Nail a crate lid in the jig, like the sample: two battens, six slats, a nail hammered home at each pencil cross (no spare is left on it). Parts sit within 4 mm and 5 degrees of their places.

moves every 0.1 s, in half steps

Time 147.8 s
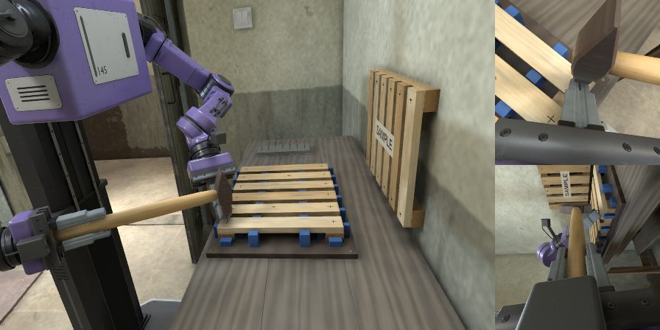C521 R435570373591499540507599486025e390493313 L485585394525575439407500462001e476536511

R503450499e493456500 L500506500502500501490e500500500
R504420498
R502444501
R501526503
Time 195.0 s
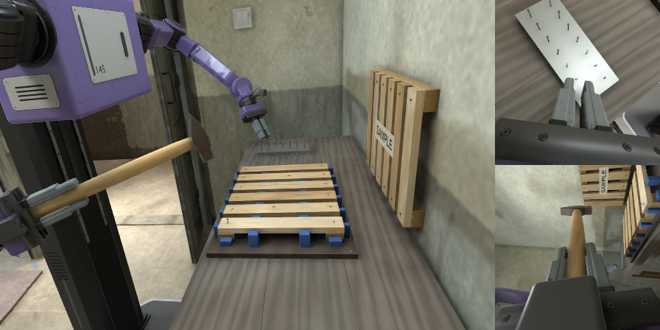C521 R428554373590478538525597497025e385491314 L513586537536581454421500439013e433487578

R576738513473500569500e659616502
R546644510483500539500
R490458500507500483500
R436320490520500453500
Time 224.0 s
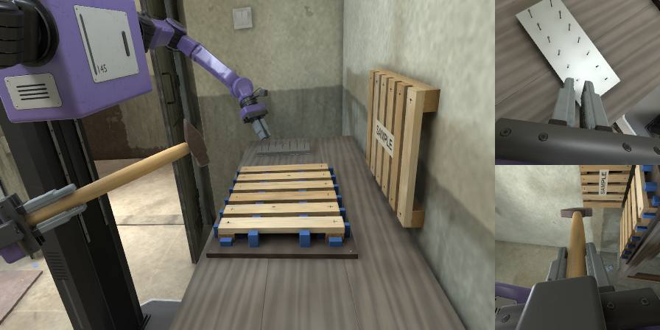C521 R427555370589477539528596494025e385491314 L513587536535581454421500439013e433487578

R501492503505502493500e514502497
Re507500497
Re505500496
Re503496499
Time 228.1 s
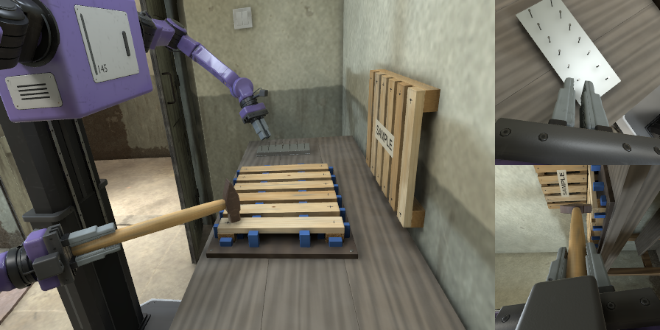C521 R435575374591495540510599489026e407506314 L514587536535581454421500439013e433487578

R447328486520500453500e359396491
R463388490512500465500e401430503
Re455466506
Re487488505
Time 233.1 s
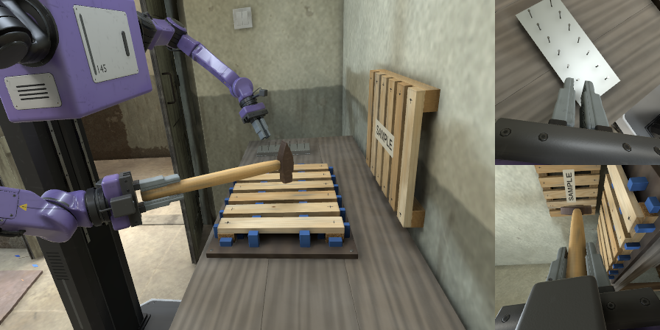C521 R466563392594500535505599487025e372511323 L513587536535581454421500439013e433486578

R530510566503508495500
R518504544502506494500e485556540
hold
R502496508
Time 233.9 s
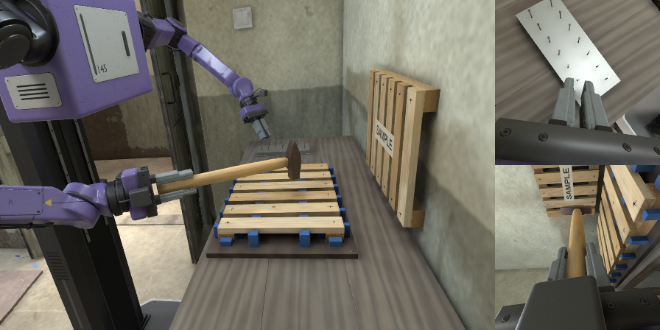C521 R470566401595499531505599488025e368523332 L514587536535581454421500439013e433486578

R500572500501500496500
R500550500
R500524500
R498508499499500502510
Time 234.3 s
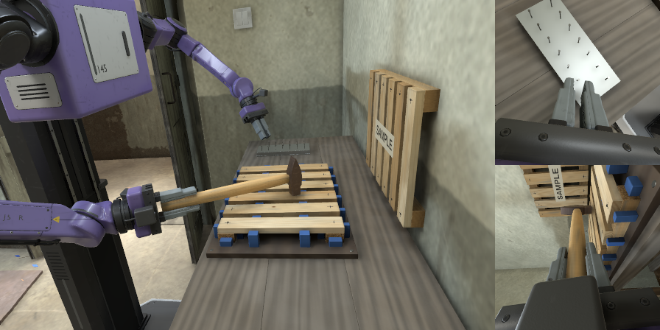C521 R470576401595500532504599487025e369528335 L514587536535581454421500439013e433486578

R500500500500500500505
hold
hold
hold
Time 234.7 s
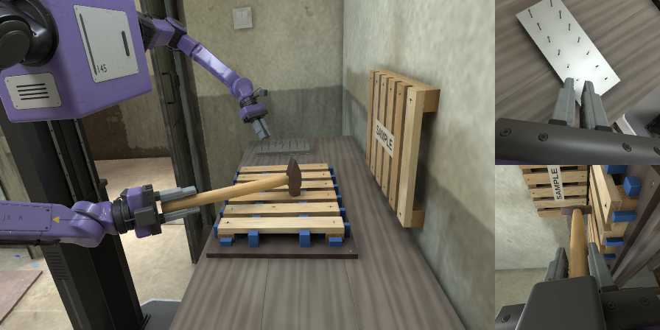C521 R470576401595500532504599487030e369528335 L513587536535581454421500439013e433486578

R511500502498502499500
R521498502
R531498504497504498500
R532498503
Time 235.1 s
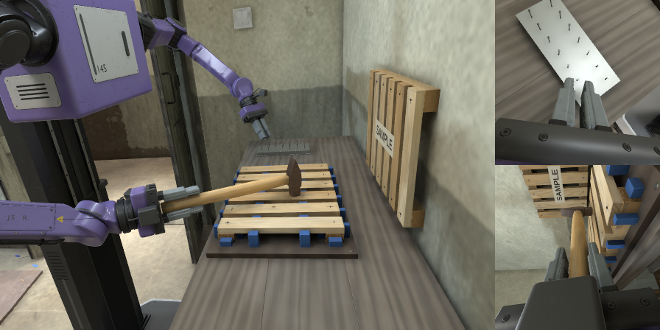C521 R472576401595500531505599486030e369529336 L513587536535581454421500439013e433486578

R525500502
R513500502
hold
hold
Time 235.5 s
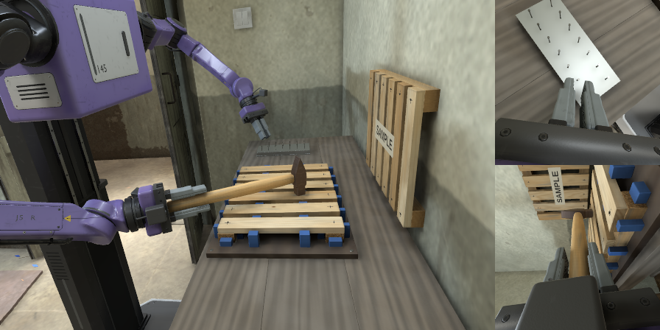C521 R475576401595499530505599486030e369531338 L513587536535581454421500439013e433486578

hold
R502500501498500499470
hold
hold
R500498500
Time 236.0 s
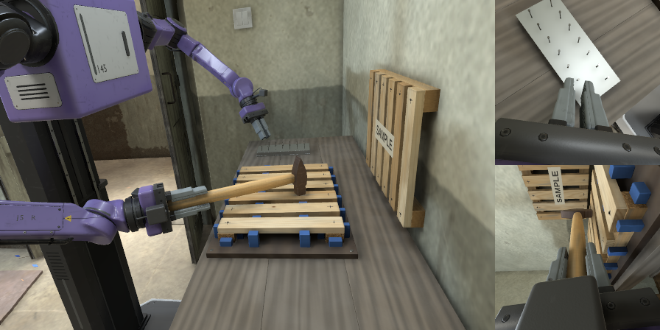C521 R475576401595500530505599485025e369532338 L513587536535581454421500439013e433486578

hold
hold
R500480500501500498500e501492491
R500446500e494478484
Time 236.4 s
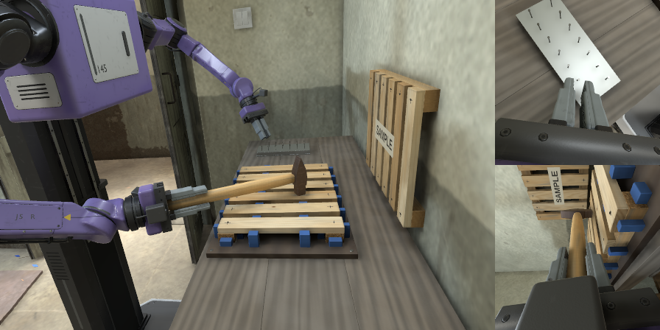C521 R475575401595501530503599485025e369531338 L514587536535581454421500439013e433486578

R500430500e489470480
R500438500e495478487
R500462500
hold
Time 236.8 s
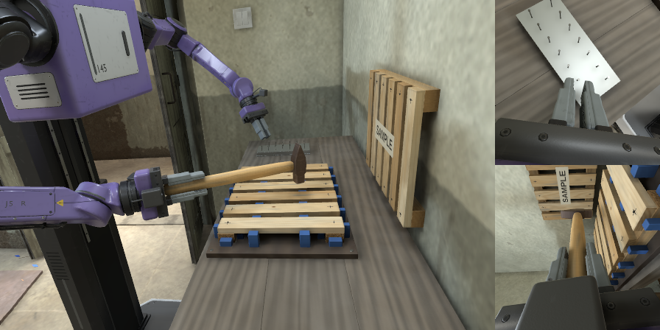C521 R475567401595502530503599485025e367527336 L514587537535581454421500439013e433486578

R500492500
R500496500502500494500
R500496500503500492500
hold
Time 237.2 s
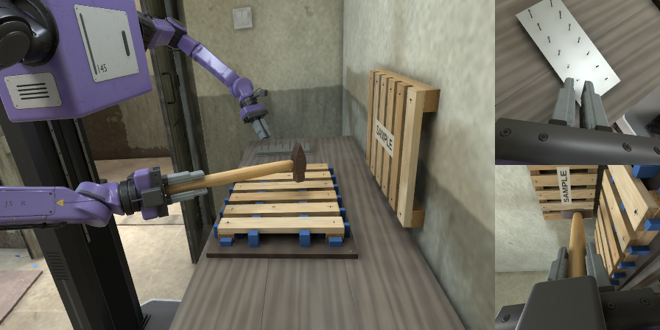C521 R475567401595501530504599485025e368527335 L514587536535581454421500439013e433486578

R500496500503500492500
hold
hold
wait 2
R500496500502500494500
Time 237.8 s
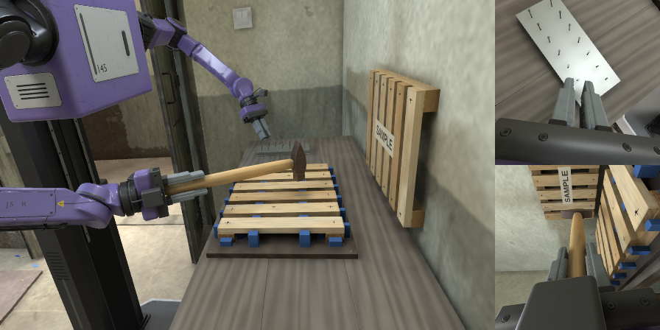C521 R475567401595500530505599485025e368527335 L514587536535581454421500439013e433486578

R480488501502502489500
R444474501505504482500
R410460501507506476500
R386450500508508471500
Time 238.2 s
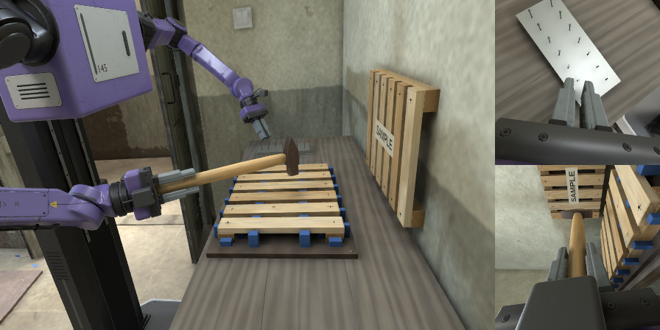C521 R469564401596493528511599487025e366524335 L514587536535581454421500439013e433486578

R378448502509508470500e466450486
R376446500509508470500
R376446500509508470500
R376446500507508468500
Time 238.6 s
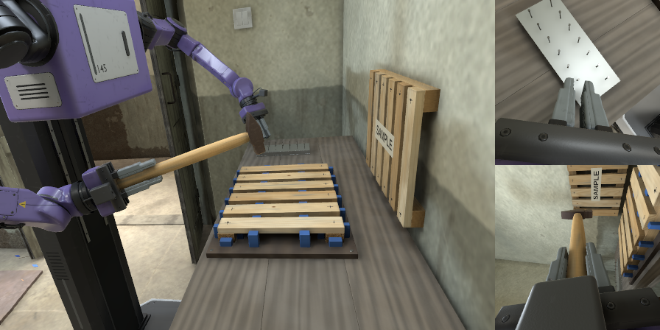C521 R450556401595478523524596490025e360517333 L514587536535581454421500439013e433486578

R395454501506506473500
R430468503
hold
hold
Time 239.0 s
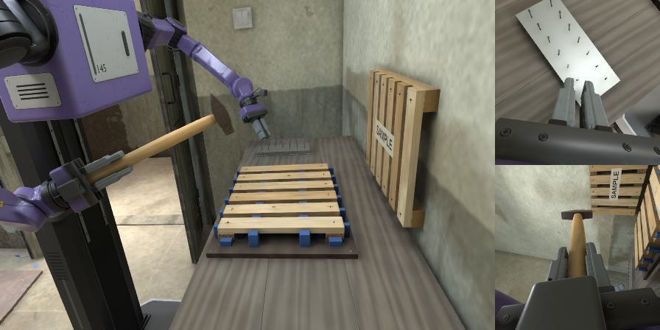C521 R437551401593469520533594491025e357513334 L513587536535581454421500439013e433486578

hold
hold
hold
hold
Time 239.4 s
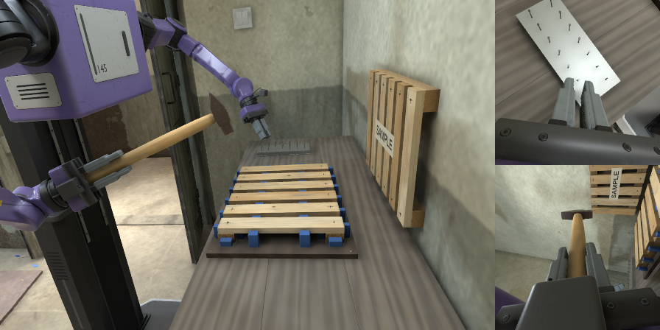C521 R437551402593469520533594491025e357512334 L514587536535581454421500439013e433486578

R497498501
R497500501
hold
hold
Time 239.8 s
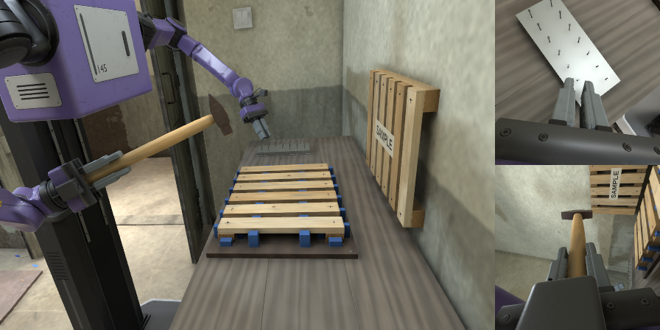C521 R436551402593469520533594491025e357513334 L514587536535581454421500439013e433486578

hold
L503518492505500503500
L506534487510500507500
L507540486510500507500
L505532493507500505500
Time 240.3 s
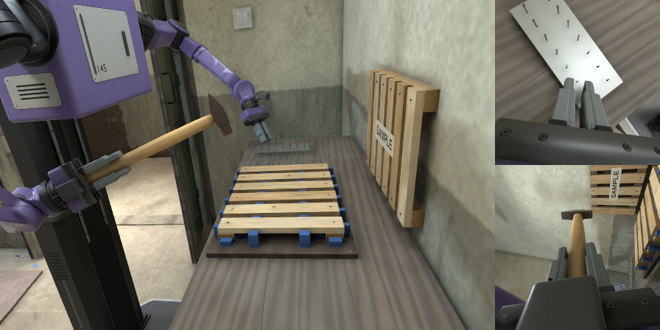C521 R436551402593469520533594491025e357513334 L514591535533584457420500439013e436489577

L501518498
hold
hold
hold
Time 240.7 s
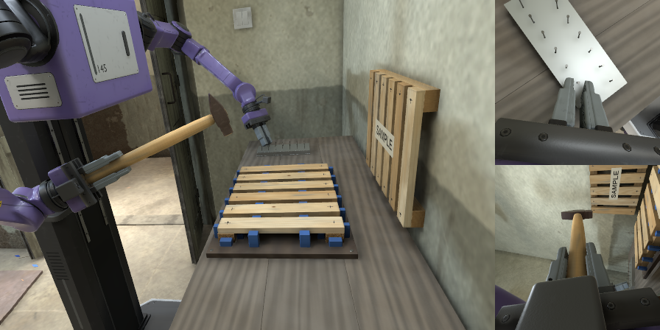C521 R436551402593469520533594491025e357513334 L514593535532585458420500439013e437490577

L500500500500500500495
hold
L500500500500500500497
hold
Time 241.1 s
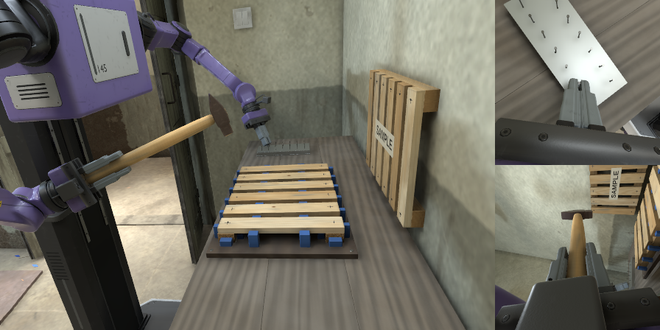C521 R436551402593469520533594491025e357513334 L514593535532585458420500439002e437490577

hold
hold
hold
L500500500500500500504
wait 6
L501500498
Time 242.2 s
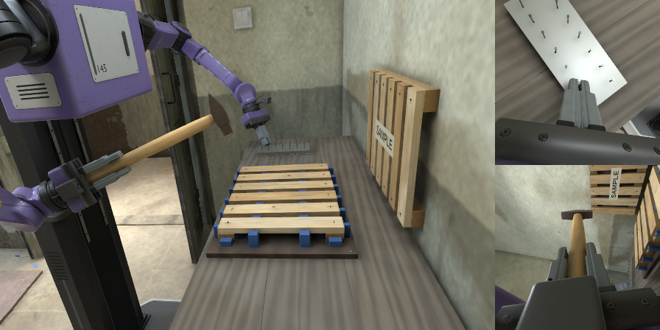C521 R436551402593469520533594491025e357513334 L514593535532585458420500439002e437490577

hold
hold
hold
L499492497490500493500
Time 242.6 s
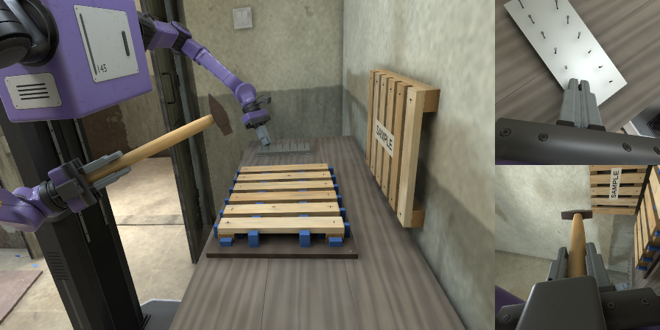C521 R436551402593469520533594491025e357513334 L515593534532585458420500439002e437490577

L500486500480500486500
L501478503481500485500
L501476503486500488500
L505482496490500490500
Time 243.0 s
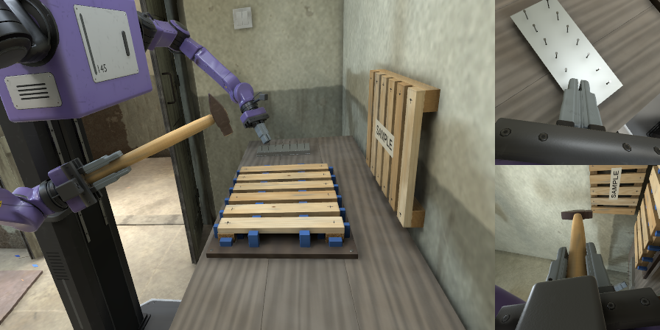C521 R436551402593469520533594491025e357513334 L515590535538578450420500439002e436489577

L507490490487500491500
L508500488
L506506495
L501522498
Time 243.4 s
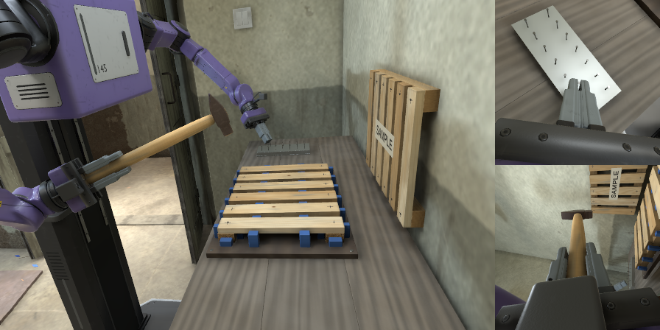C521 R436551402593469520533594491025e357513334 L516590533540574446420500440002e436489577

L500532500
L498530499
L499526502500500500504
R502496501
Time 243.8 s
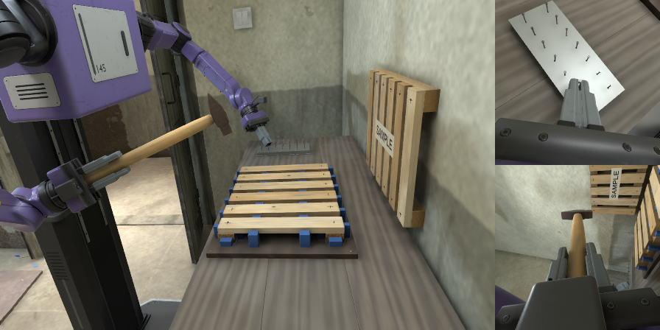C521 R436551401593469520534594491025e357513334 L515592533541573446420500440001e438491577

L500514500502500501504
L500514500502500501500
hold
hold
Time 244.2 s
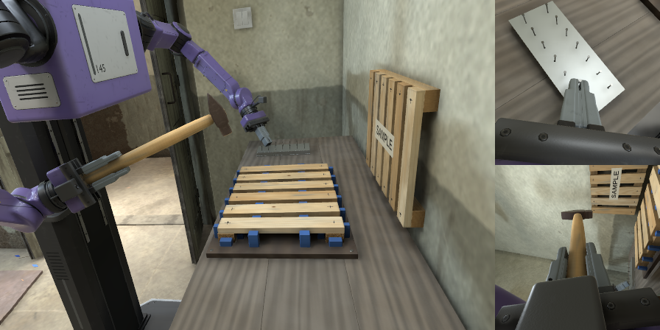C521 R436551401593469520534594491025e357513334 L515592533541573446420500440001e437491577

hold
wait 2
L500472500
L499434497
L493404478502502501500
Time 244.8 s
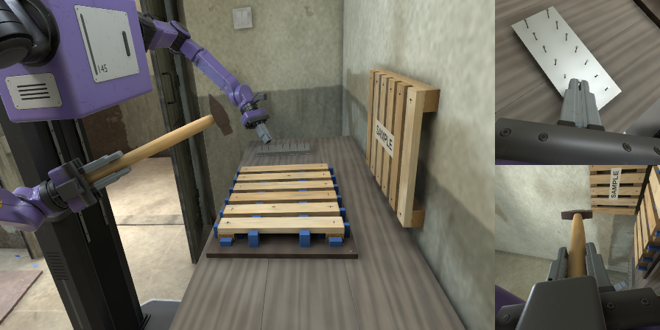C521 R436551402593469520533594491025e357513334 L516588533541574446420500440001e436489577

L481398453502506501500
L466420421502510501500
L461446398502514501500e488474499
L457466386502514501500e504482498
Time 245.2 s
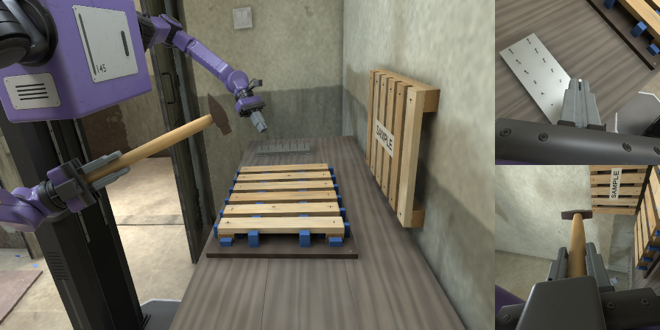C521 R436551401593469520533594491025e357513334 L511575521538575445417500444001e430483578

L454474379500516500500
L451474377500516500500
L452474382500516500500
L465480413
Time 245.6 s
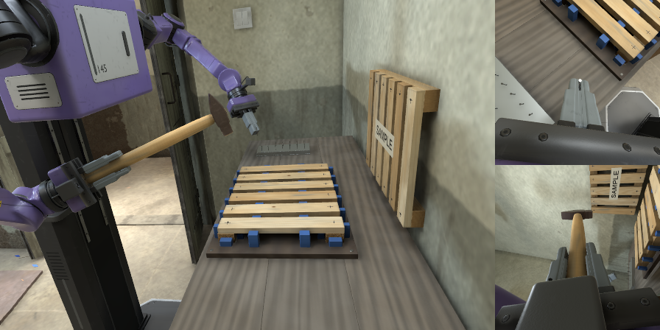C521 R436551402593469520533594491025e357513334 L503571502533575442413501451001e432482578

hold
L494496481
hold
hold
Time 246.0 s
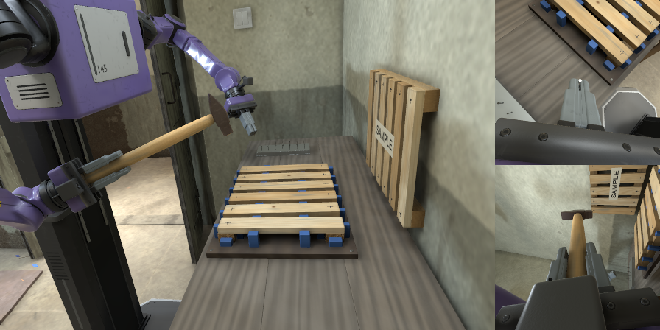C521 R436551402593469520533594491025e357513334 L502571498532575442412500452001e433483578

hold
hold
hold
R499498494
R497500486502502494500
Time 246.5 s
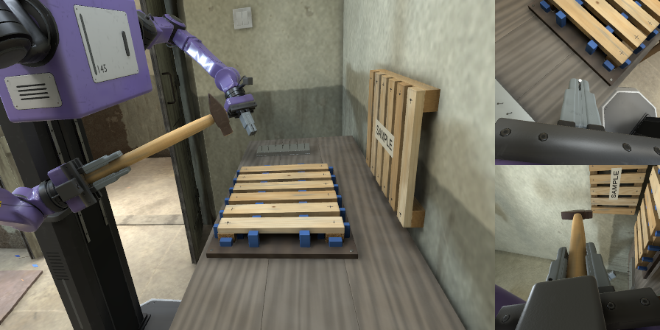C521 R436551401593469520533594491025e357513334 L502570498532575442412500452001e433483578

R495504472501504496500
R492508458501506496500e492482494
R488510446501506498500e487470494
R487510433501506498500e485462494
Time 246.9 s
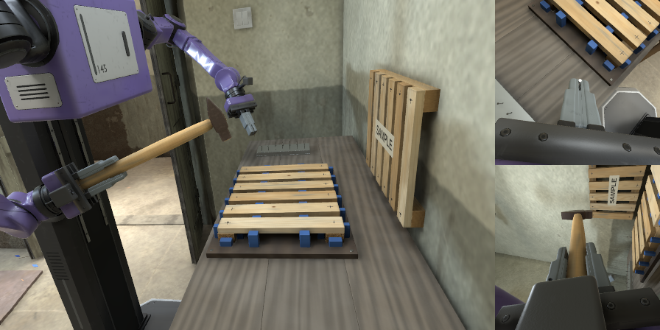C521 R435552396593469518533594490025e356510334 L502571498532575442412500452001e433483578

R484510421501506498500e483454493
R481508407e487448491
R479504396499504497500e494440484
R479498389500500500500e510432471
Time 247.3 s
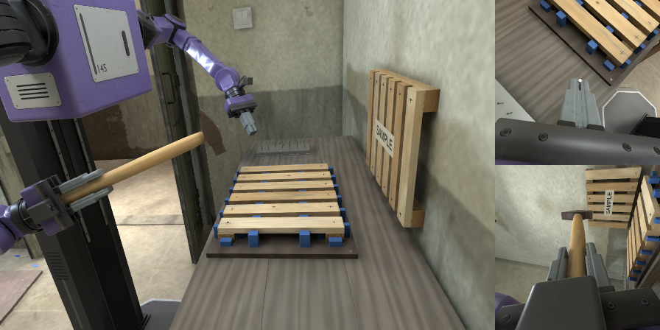C521 R432554382594471516531594490025e355502332 L502570498532575442412500452001e433483578

R485490388499498502500e530426455
R492484398500494500500e556430443
R501478416500492500500e573438439
R508478438501490498500
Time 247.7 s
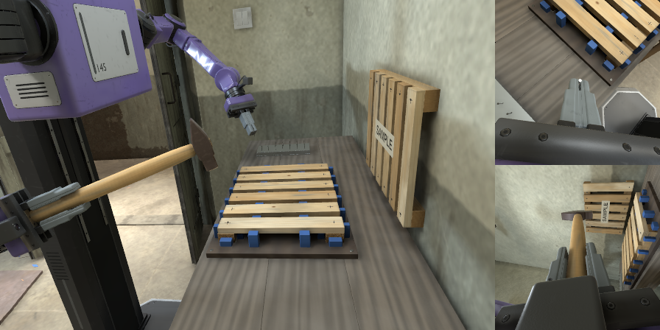C521 R430553366595474518528595489025e362491324 L502570498532575442412500452001e433483578

R512482455501490498500e576458455 Le496504499
R515480467499490497500e568466464 Le496502499
R515482474499488497500e566466470
R521484480499488497500e551470479
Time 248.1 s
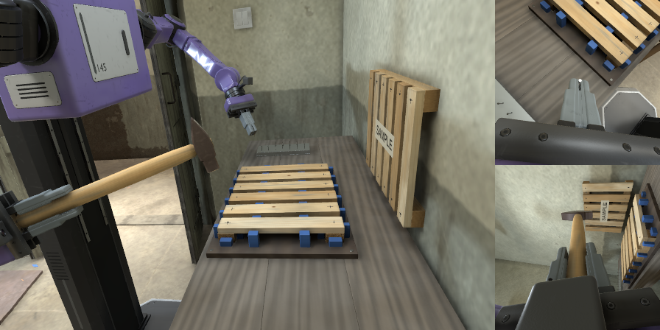C521 R432550359594477524526596490025e372485318 L502570498532575442412500452001e433483578

R522484486502488497500e547474481
R526484491502490497500e545478484 Le500502500
R525484495502490497500e542482485
R528486502502490497500e542482485
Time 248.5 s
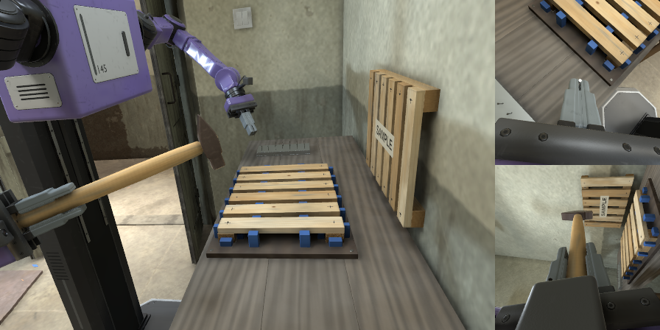C521 R436549357593479530525596491025e379481316 L502571498532575442412500452001e433484578

R528488505502488497500e541488487
R528492509502490497500e541490487
R527492511501490496500e537492489
R525494512501492496500e534494489
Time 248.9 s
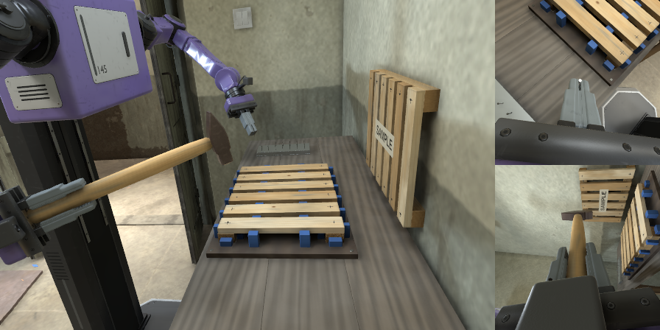C521 R440548358591480536524597493025e384478314 L502571498532575442412500452001e432484578

R524494514501494496500e530494491
R521496515502496497500e526496491 Le506494502
R520496514502496497500e523498491
R515494513e520498492
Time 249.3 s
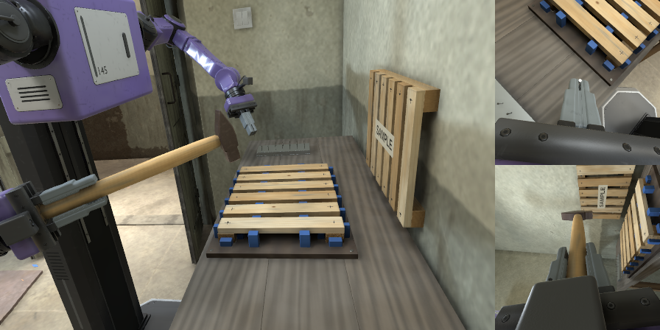C521 R444547360590482539523597493025e389477313 L502570498532575442412500452001e433483578

R512498511501498496500e516500494
R510498510e512500496
Re509502497 Le503498499
hold
